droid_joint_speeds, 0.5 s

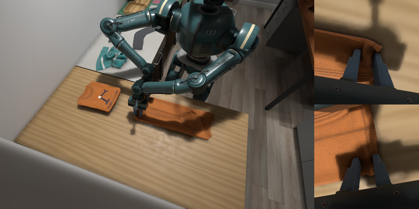R joints 88 45 -125 126 -136 59 -95, 374 -163 798, 31 7 -95, 22 -98 0, 23. L joints 75 -19 -105 49 -114 73 88, 501 -135 798, 30 9 -95, 22 -98 -2, 23. Torso joints 387. Base. Camera 816 183 1673, -43 -25 -87, -52 86 1

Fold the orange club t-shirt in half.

[-0.01, -0.03, 0.01, 0.00, -0.01, 0.02, 0.02, 0.86, 0.01, 0.04, 0.00, 0.07, -0.01, -0.01, 0.03, 0.86, 0.000, 0.000, 0.000, 0.000]
